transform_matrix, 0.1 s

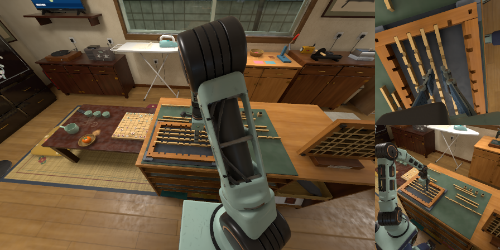R 460 128 79, 1 0 -100, -100 -1 -1, 20. Base. Head 5 48. Camera -1 142 695, 67 6 -74, 9 -100 0
matrix: 0.011 -1.000 0.006 0.460 -1.000 -0.011 0.002 0.128 -0.002 -0.006 -1.000 0.079; gripper: 0.020
base: 0.000 0.000 0.000
head: 0.087 0.833

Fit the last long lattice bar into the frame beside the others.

matrix: 0.011 -1.000 0.006 0.471 -1.000 -0.011 -0.002 0.075 0.002 -0.006 -1.000 0.079
head: 0.088 0.833
